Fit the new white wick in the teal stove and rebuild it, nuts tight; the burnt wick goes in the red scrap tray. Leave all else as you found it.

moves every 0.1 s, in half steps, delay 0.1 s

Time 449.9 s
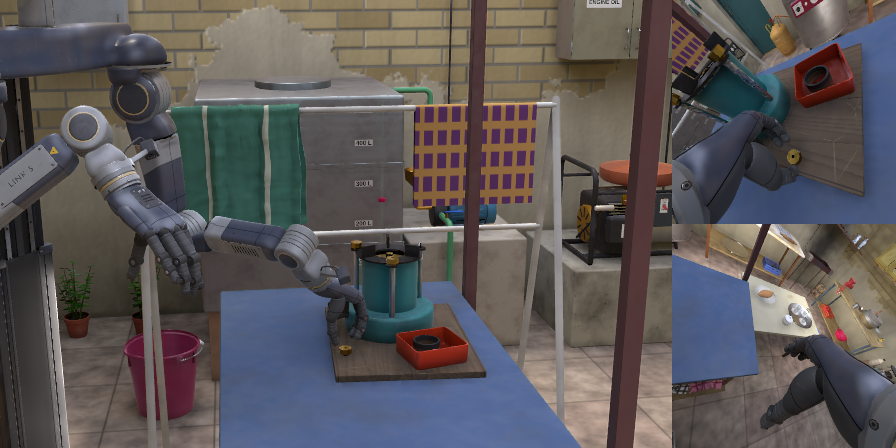C515 R434601555500600500588500452096t515488623i521606624m504606625r487607622l472604602e353593538 L502670666500600500426500433038t515480624i523427625m506427625r490459566l479460559e416624692

L498526501t500498500i501502500m500502500
L498528501t500496500i501500500m500501500
L499524503t500498500i500502500m500502500
L499514503t500497500i500501500
Lt500493499i499503500m500504499r500500498l500500498
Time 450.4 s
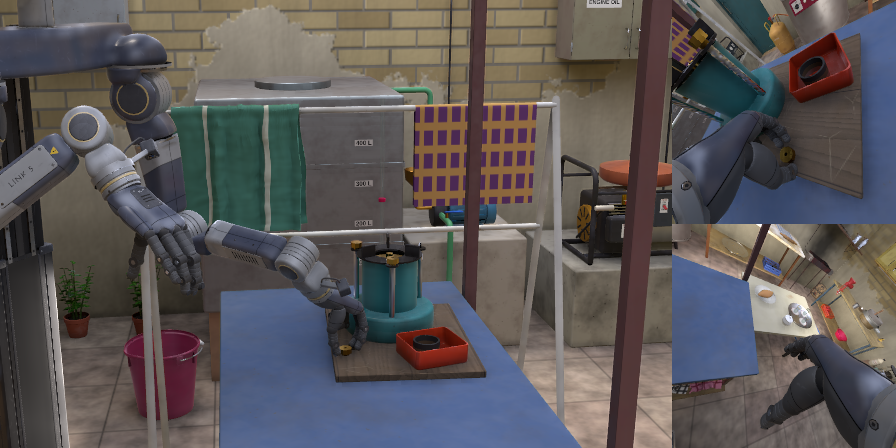C515 R434601555500600500588500452096t515488623i521606624m504606625r487607622l472604602e353593538 L502676666499600500426500433033t515477624i524428625m506429625r490459566l479460559e416624692

Lt500499500i500499500m500500501r500500501l500501500
Lt500495499i500502500m500502500r500500499l500500499
L498498501t500498501i500503501m500504501r500500501l501500501
Lm500505500
Lt500498500i500504500m500505500
Lt500496500i500506500m500505500
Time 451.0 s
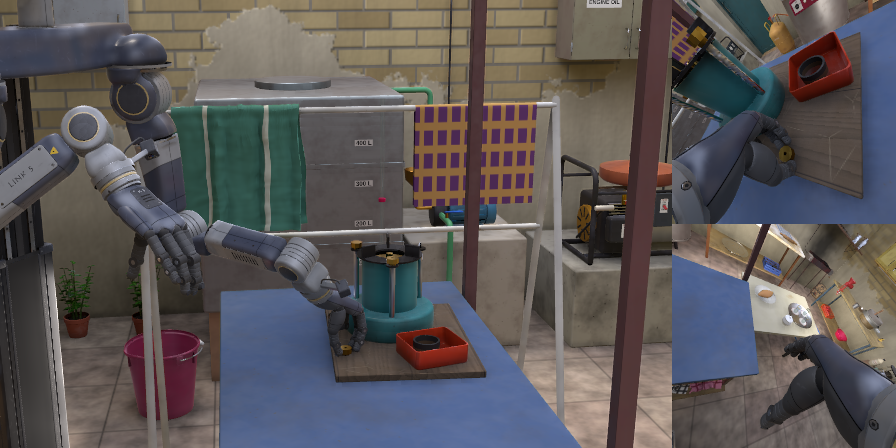C515 R434601555500600500588500452096t515488623i521606624m504606625r487607622l472604602e353593538 L502676666500600500426500433024t515472624i523432626m506434625r490460565l479461559e416624692

Lt499500500i500506500m500501500
Li500505500
Li500506500
Lt501493499i500502499m500504499
Lt502488497i499503498m500506498r500500498l500500498
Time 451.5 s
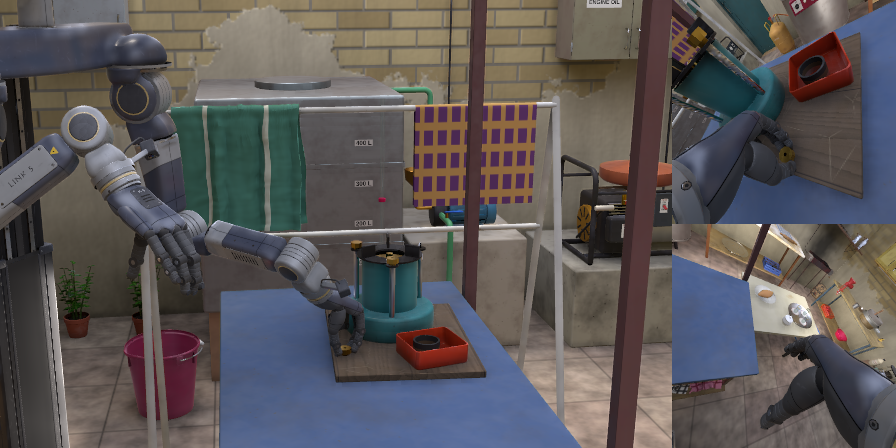C515 R434601555500600500588500452096t515488623i521606624m504606625r487607622l472604602e353593538 L502676666500600500426500433021t514472625i524438626m506435626r490459566l479461559e416624692

Lt502490498i500501499m500504499r500500497
Lt501490497i499503499m500505498l500500497
Li499504499r500500497
Lr500500497l501499498
Li500505499l501499498
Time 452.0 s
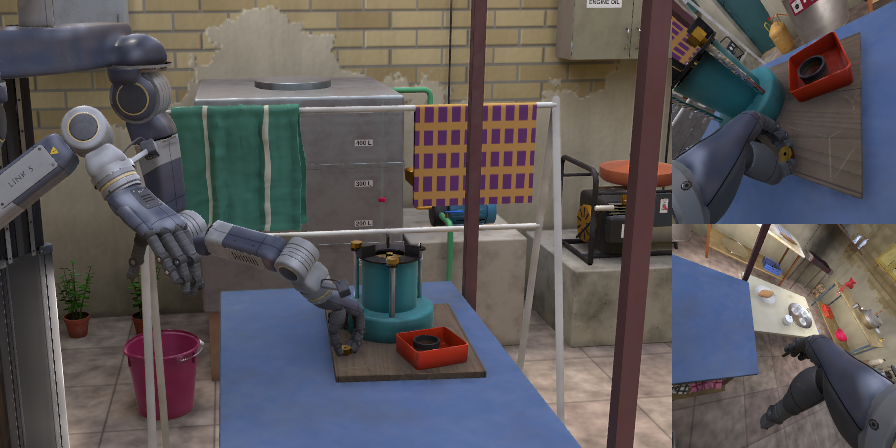C515 R434601555500600500588500452096t515488623i521606624m504606625r487607622l472604602e353593538 L502676666500600500426500433018t515470624i523438625m507436626r490460563l479461556e416624692

L498496501t501490498m499506498r500500497l500499498
L498488501l500500498
L498478501t501489497r500499497l500500498
L499474503m500506498l500499498
L499476503i499505498
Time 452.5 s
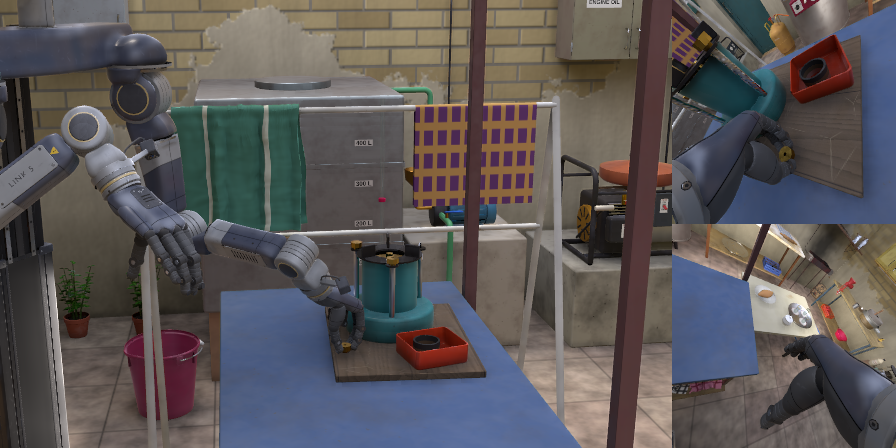C515 R434601555500600500588500452096t515488623i521606624m504606625r487607622l472604602e353593538 L502674666500600500426500433017t515470625i524439626m506436625r490459559l479460553e416624692

L498484501r499499498l500499499
Lt501489497m500507497l500499499
Lr499499499
hold
L500496500
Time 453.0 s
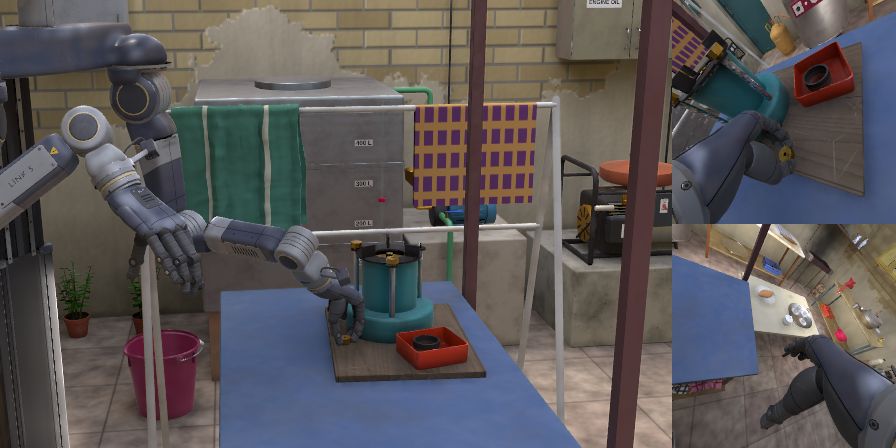C515 R434601555500600500588500452096t515488623i521606624m504606625r487607622l472604602e353593538 L502670666500600500426500433017t516470624i524439625m506436625r490458556l478458551e416624692

L498476501
L498450501t501487497r500499500e512498504
L499424503t501487496e519496504
L499404503
L499396503
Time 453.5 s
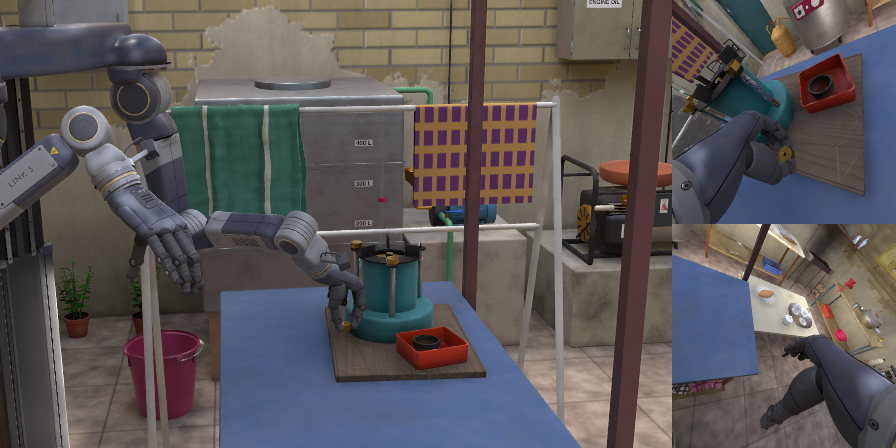C515 R434601555500600500588500452096t515488623i521606624m504606625r487607622l472604602e353593538 L502660666500600500426500433017t516470624i524439625m506436625r490457556l478458551e418623692

L502396503500498500500
L512402516500496500500
L525410532500494500500
L544428550498488501500
L558448565498484501500
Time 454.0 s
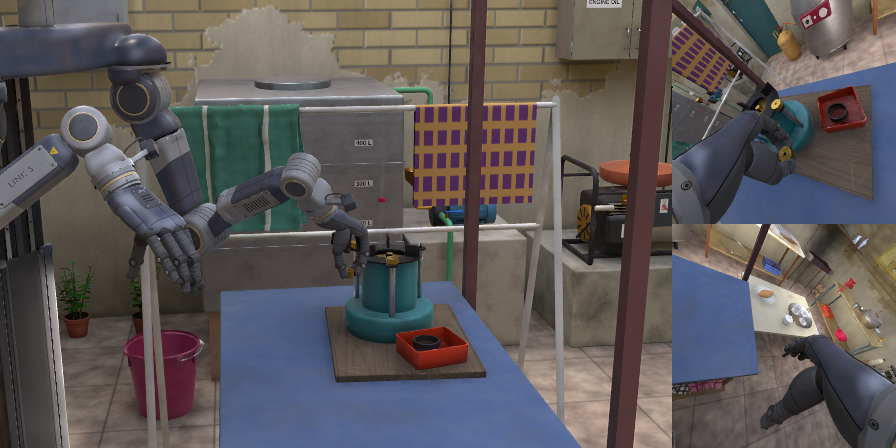C515 R434601554500600500588500452096t515488623i521606624m504606625r487607622l472604602e353593538 L505633669500600500428500431017t516469624i524439625m506436625r490457556l478458551e429619691

L563468574500484500500e555470515
L565480577502482499500
L568484578502482499500
L568484578500482500500
L568484578499482498500
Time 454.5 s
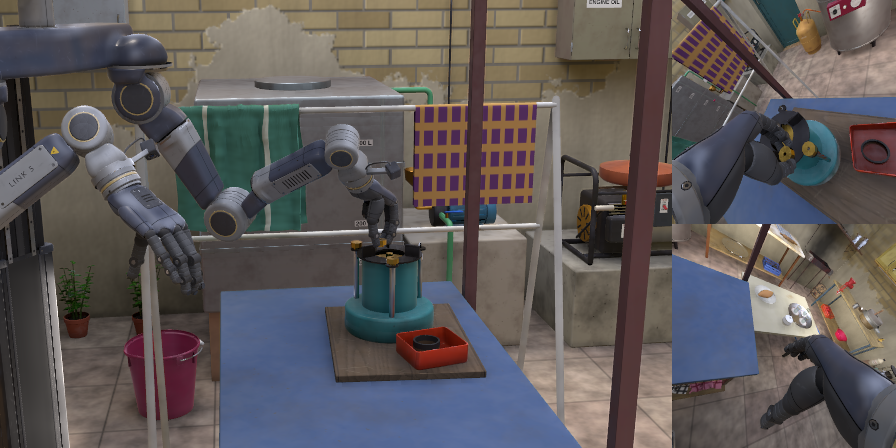C515 R434601555500600500588500452096t515488623i521606624m504606625r487607622l472604602e353593538 L523624689499600500440500420017t516469624i524439625m506436625r490457556l478458551e444611694

L567484576501482497500
L562486572502484499500
L556488566502486499500
L540502548501488497500
L524518530501492497500
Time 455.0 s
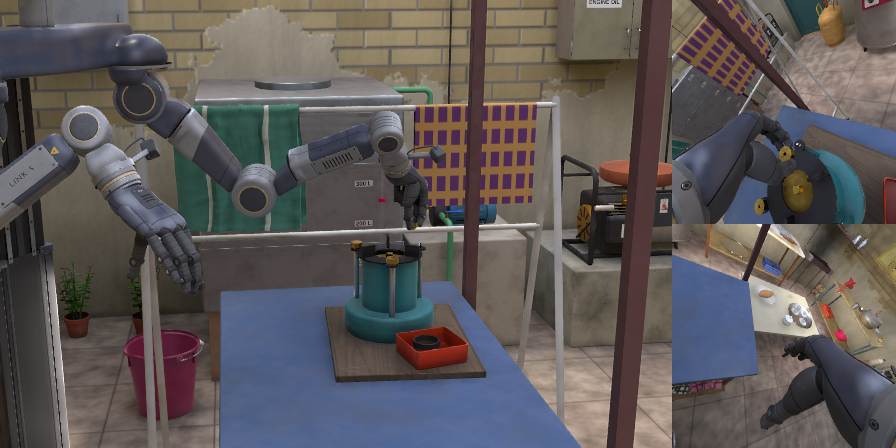C515 R434601555500600500588500452096t515488623i521606624m504606625r487607622l472604602e353593538 L541621709499600500453499412017t516469624i524439625m506436625r490457556l478458551e457599698

L510532512
L501534502
L497522499
hold
hold
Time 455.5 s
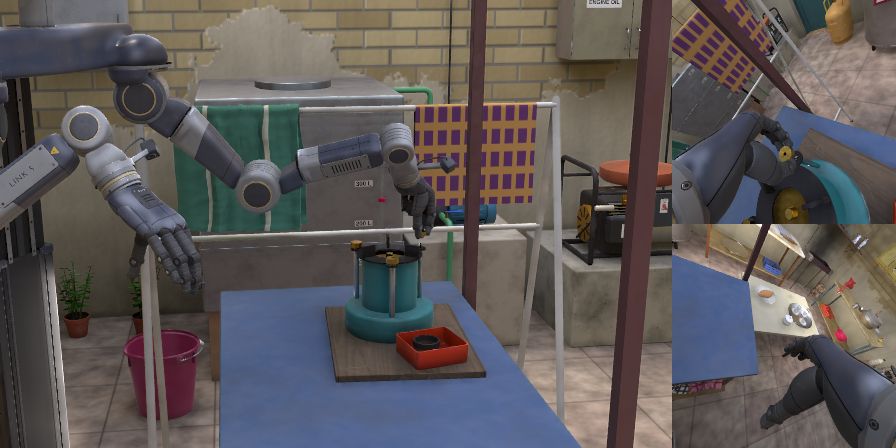C515 R434601555500600500588500452096t515488623i521606624m504606625r487607622l472604602e353593538 L545628713500600500456500410017t516469624i524439625m506436625r490457556l478458551e457599698

hold
L497498499
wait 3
L496506500
L496514500
L497514502
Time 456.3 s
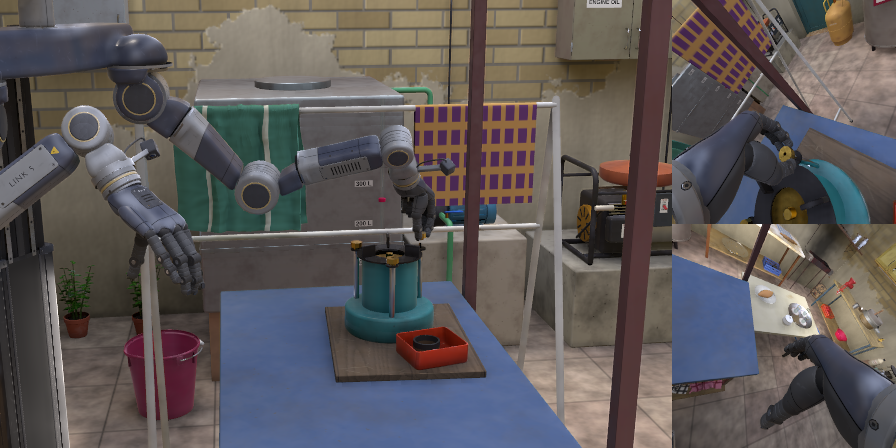C515 R434601555500600500588500452096t515488623i521606624m504606625r487607622l472604602e353593538 L545629713500600500456500410017t516469624i524439625m506436625r490457556l478458551e457599698

L498512501
L497512499
L497512499
hold
hold
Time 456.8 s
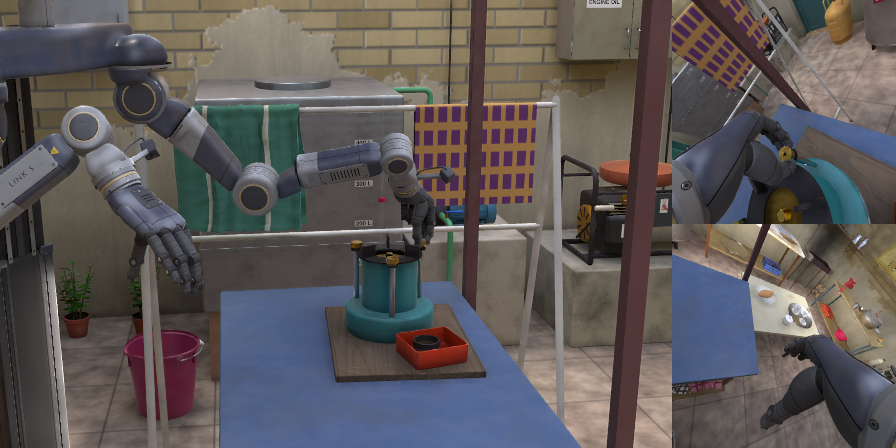C515 R434601555500600500588500452096t515488623i521606624m504606625r487607622l472604602e353593538 L545633713500600500456500410017t516470624i524439625m506437625r490457556l478458551e456600698

L498500501498546501500e475522528
L498500501498592501500
L497500499499606498500
L498500501499608498500t501488497
L498500501500608500500
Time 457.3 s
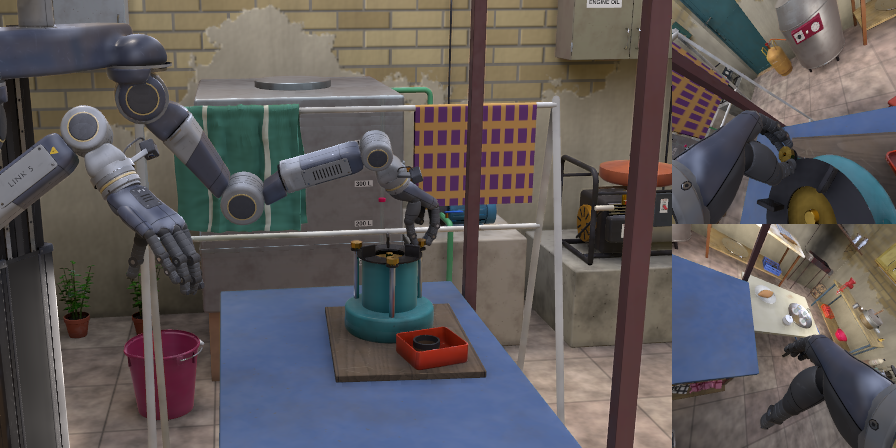C515 R434601555500600500588500452096t515488623i521606624m504606625r487607622l472604602e353593538 L545633713499600500411499454017t516470624i524439625m506437625r490457556l478458551e448606705

L500500500500606500500
L500500500499606498500
L500500500497606499500
L500500500497598499500
L500500500497590499500
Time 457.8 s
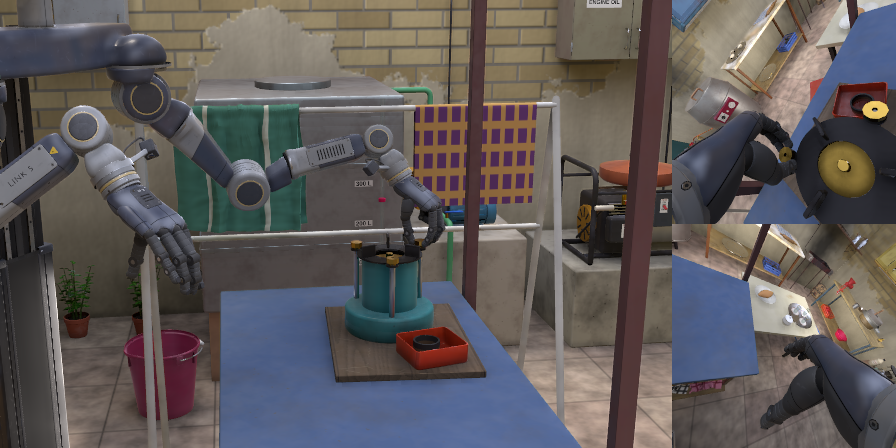C515 R434601555500600500588500452096t515488623i521606624m504606625r487607622l472604602e353593538 L544633713499600501413499550017t516471625i524440625m506438625r490457556l478458551e449602716

L500500500499572498500t499492498i499502499m500503499
L500500500499538498500t499499500i500501500m500501500
Lt499501500i500499500m500498500
Lt499502500i500498500m500497500
L499500498500484500500t499503500i500496500m500496500
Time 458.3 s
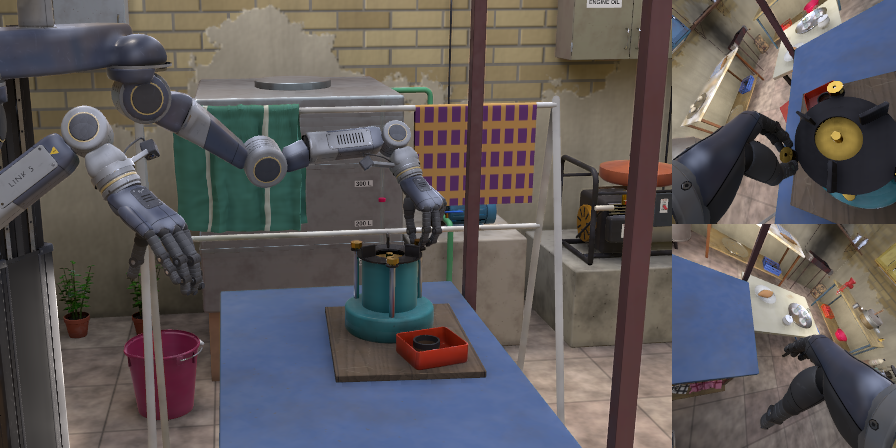C515 R434601555500600500588500452096t515488623i521606624m504606625r487607622l472604602e353593538 L544633713500600500441500581020t517473625i524439625m506437625r490457556l478458551e458589719

L497500499500452500500t499504499i500493500m500495500r500501501l500501501
L496500500500424500500t498503499m500495500r500500503l500500503
L494498499500408500500t498501499i500495500r500501504l500501504e449564483
L496498498500398500500t499500500m500498501r500501503l501502506
L498498497500394500500r500503504
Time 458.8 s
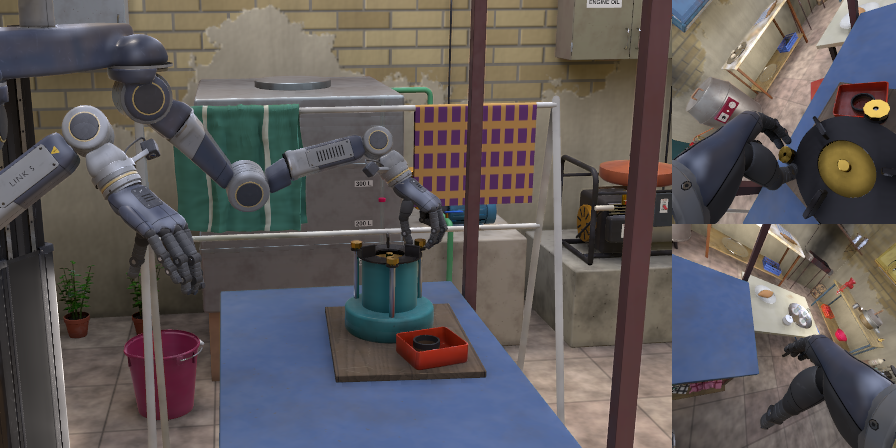C515 R434601555500600500588500452096t515488623i521606624m504606625r487607622l472604602e353593538 L544633713499600500405499533031t515477624i524431625m506431625r490458560l478459554e449602716

L501496497500396500500t500499500r500502504l500501502
L502498499500396500500t500499500l500500502
L500498500500394500500r500500502
L498498501502392499500r500500502
L498498501502392499500l501501501
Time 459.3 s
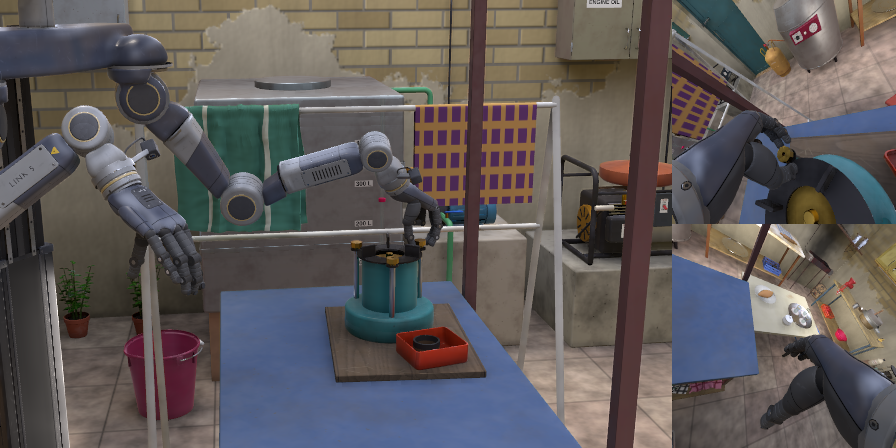C515 R434601555500600500588500452096t515488623i521606624m504606625r487607622l472604602e353593538 L545633713500600499421499438031t515476624i524430625m506430626r490460564l478460559e448607706

L498496501501400502500e566436458
L498496501501410502500r500499501
L498496501500422500500t500496500i500503500m500505499
L497498499500454500500m500505499e537448465
Lt500496500i500504500m500505500
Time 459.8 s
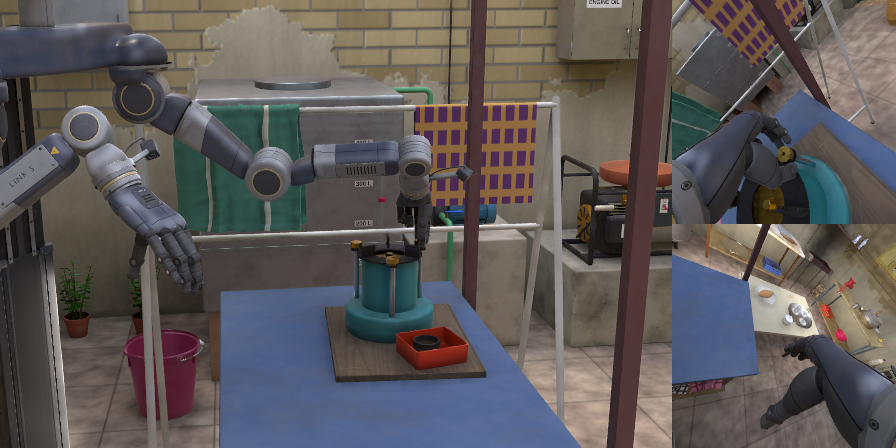C515 R434601555500600500588500452096t515488623i521606624m504606625r487607622l472604602e353593538 L545633713501600500493500400027t515474624i524432625m506433625r490460566l479461560e463591695

Lt500496500i500504500m500504500
Lm500499500
L497500499500502500500t500496500i500504500
L497500499500508500500t499501500i500504500
L497498499500538500500
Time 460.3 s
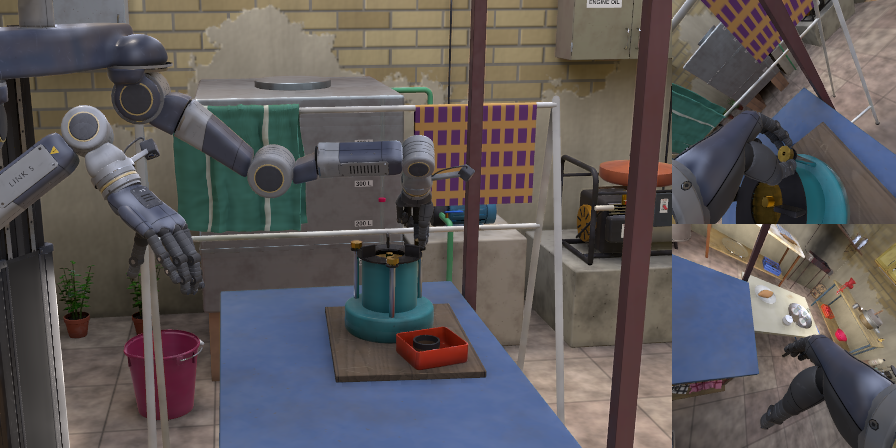C515 R434601555500600500588500452096t515488623i521606624m504606625r487607622l472604602e353593538 L545633713500600500494500400020t516470624i524437625m506433625r490460566l479461560e465589692

L496498500498570501500t500498500i499500500m500501500
L496500500498588501500t501492498i499501499m500503499r500500498l500499498
L496500500500600500500t501489498i499503499m500505499r500500497l501500497
L496500500500606500500t500489497i499505499l501500497
L497500499499606498500m500504499r500500497l501500497
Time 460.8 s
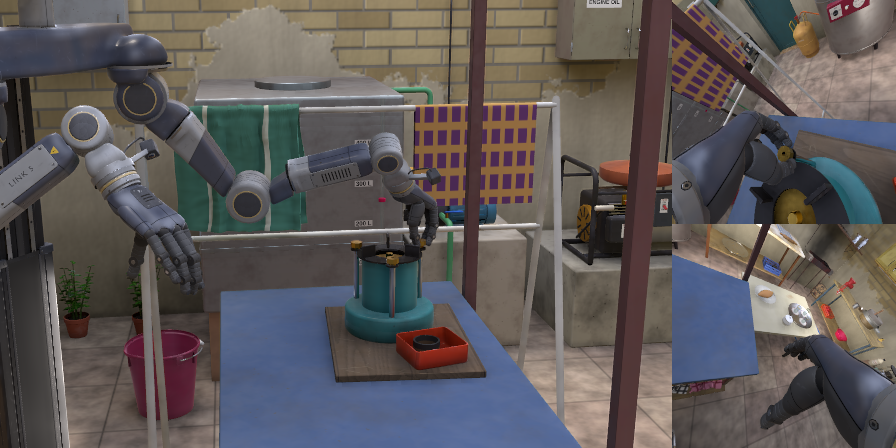C515 R434601555500600500588500452096t515488623i521606624m504606625r487607622l472604602e353593538 L545633712499600500428499431018t516469624i523437625m506434625r490460564l479461558e452604699

L498500501499608498500t500490497i499506498m500505498r500500497e474510545
L498500501500608500500m500506498l500500498
L499500503499608498500t501489497r500500497l500500498
L499500503497608499500
L499498503497604499500t500488497i500503499m499504499r500499497l500499498
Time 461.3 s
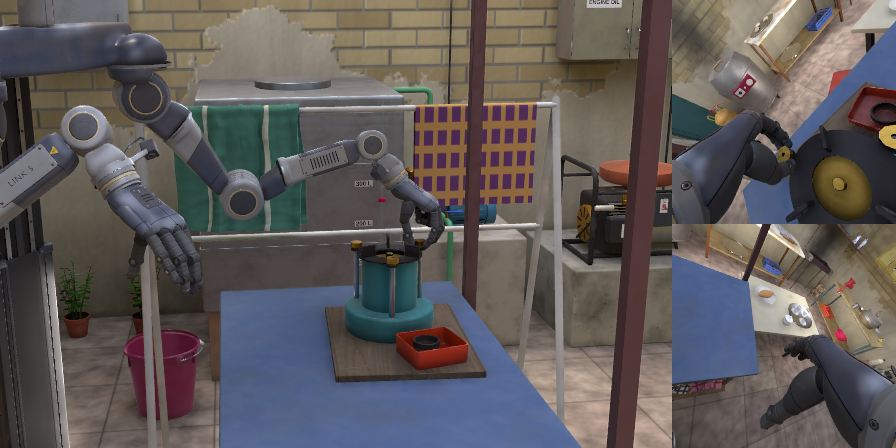C515 R434601555500600500588500452096t515488623i521606624m504606625r487607622l472604602e353593538 L544633712499600501403499526017t516470624i523439625m507436625r490460560l479461554e446606711

L499498503497596499500
L501498502497582499500t500491498i500502500m500502500
L500498500499548498500t500497500i500501500m501501500r500501501l500501501
Lt499501500i499500500m501499500
Lt499502500i499498500m500497500
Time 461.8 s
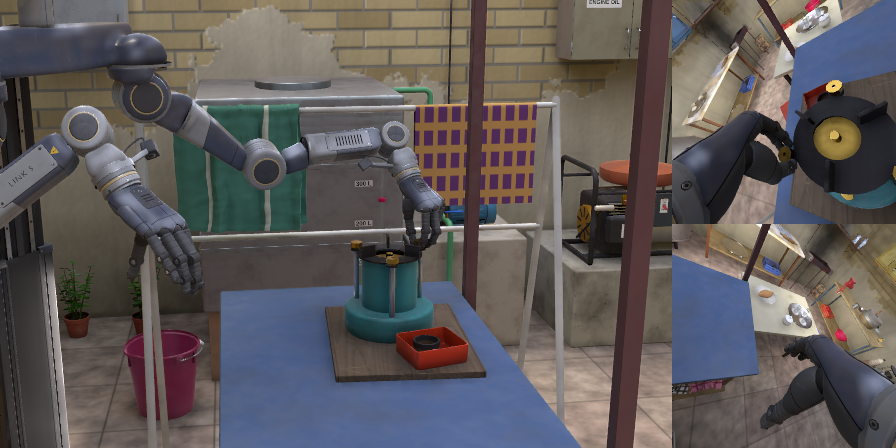C515 R434601555500600500588500452096t515488623i521606624m504606625r487607622l472604602e353593538 L544633713500600500441500581019t517471625i524438625m507436625r490460558l478460553e458591718

L500498500499490503500t499503500i500496500m500496500
L500498500499458503500t499504500i500495500m500495500r500500501
L497500499500428500500t499504499i500495500m500497500r500500502l500500503
L496500498500410500500t499503499i500496500
L496496498500400500500t499501499r500500502l500500503
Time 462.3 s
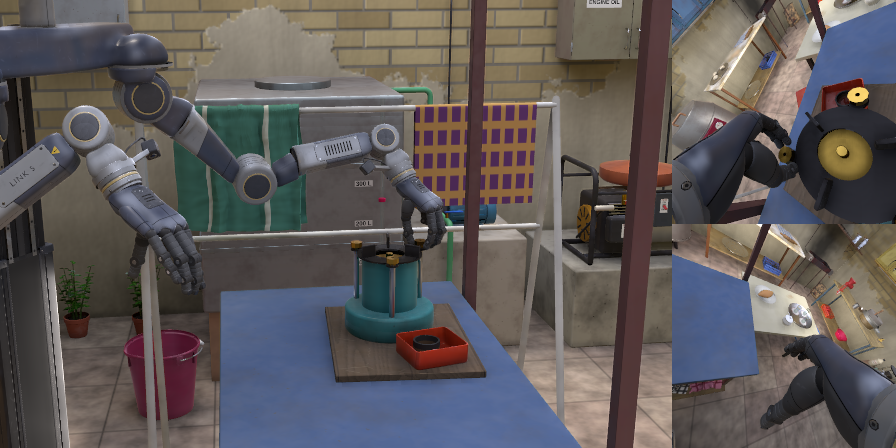C515 R434601555500600500588500452096t515488623i521606624m504606625r487607622l472604602e353593538 L544634713499600500415499553029t516476625i523433625m507431625r490460560l478461555e452598716

L499496498500394500500t499500500r500500502l500499503
L501498497500392500500r500500502l501500502
L501498497502392499500i500499500r500500502l501500502
L500498500502392499500r500500502
L501498502500392500500r500500502e542472462
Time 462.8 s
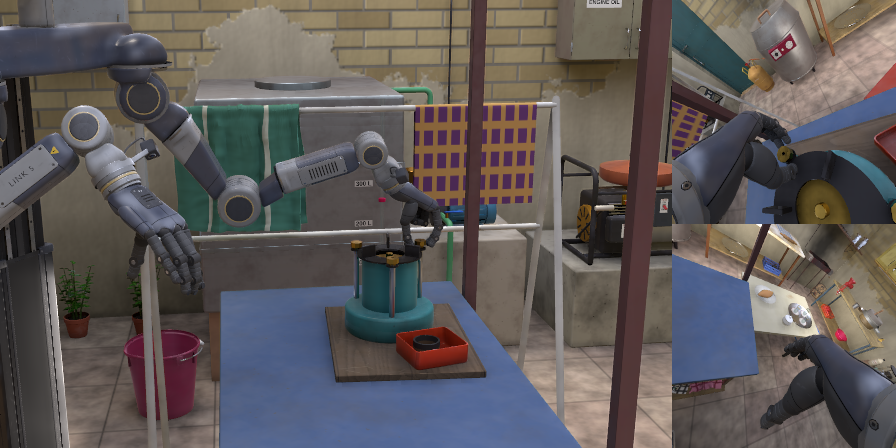C515 R434601555500600500588500452096t515488623i521606624m504606625r487607622l472604602e353593538 L544633712500600499410499457031t515477624i523430625m507431625r490460564l479461559e446608705

L501496502501392502500
L499496503503398501500r500499502
L497496499501410502500
L496498500501422502500t500497500i500502500m500503500
L496496500500450500500t500495500i500504500m500505500
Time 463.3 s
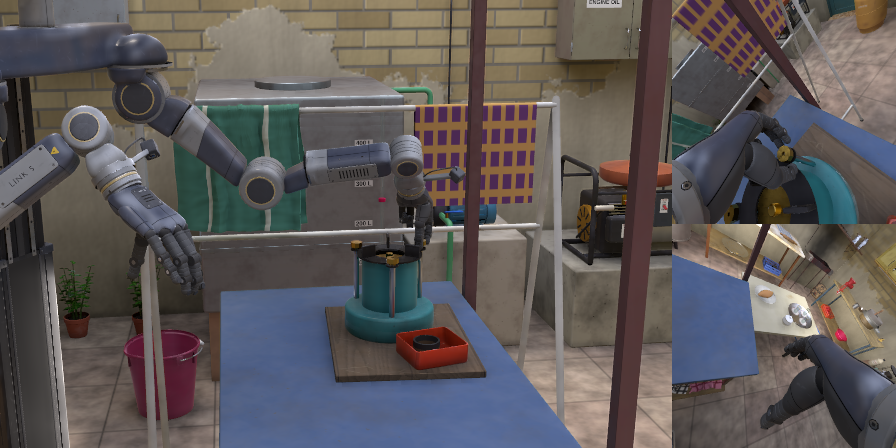C515 R434601555500600500588500452096t515488623i521606624m504606625r487607622l472604602e353593538 L545633713500600499481499402031t515477624i523430625m507431625r491460566l479461559e460596695

hold
Lt500496500i500504500m500505500
L497498502500502500500t500496500i500504500m500499500
Lt500496500
L497498499500506500500t500501500i500504501
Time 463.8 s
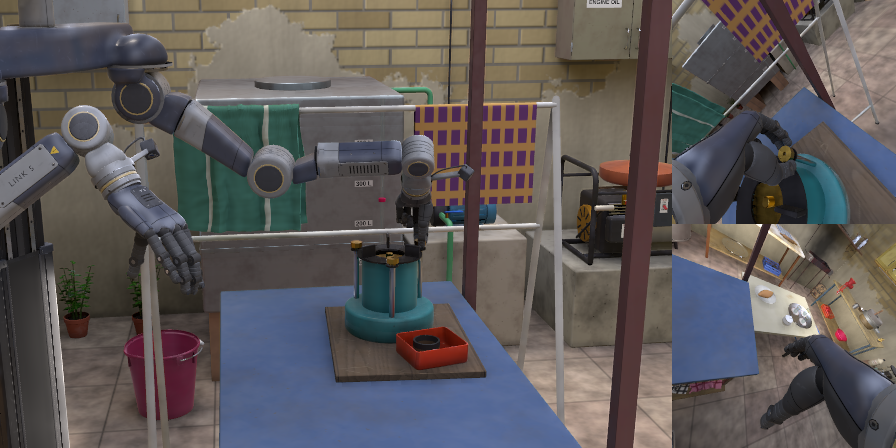C515 R434601555500600500588500452096t515488623i521606624m504606625r487607622l472604602e353593538 L545633713500600499495499400021t515471625i523436625m507434626r491459566l479461559e464589692

L497498499500534500500i500504500
L497500499500566500500t500496499i500501499m499503499r500500499
L497500499500588500500t501491498i500502498m499504498r500500497l500500498
L494500499500600500500t501491498m500505499e441560545
L496500500500604500500t500491498i499503499m500504499r499500497l501500497
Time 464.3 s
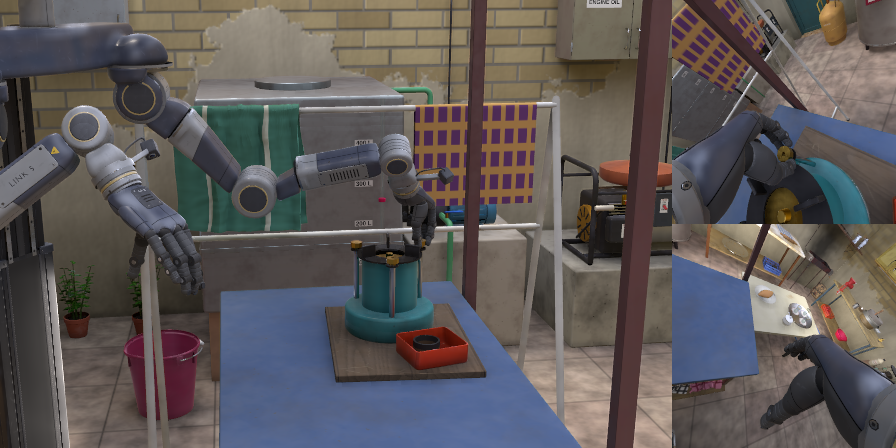C515 R434601555500600500588500452096t515488623i521606624m504606625r487607622l472604602e353593538 L545633713500600499444499417018t515469624i524437625m506435625r491459565l479461558e455601697

L497498499500606500500t500491498i499504499r499500497
L498498501500608500500t500490497i499505499m500505498l501499498
L498500501499608498500r500500497l500500498
L498500501499608498500l500500498
L499498503497608499500t500489497r500499497l500500498
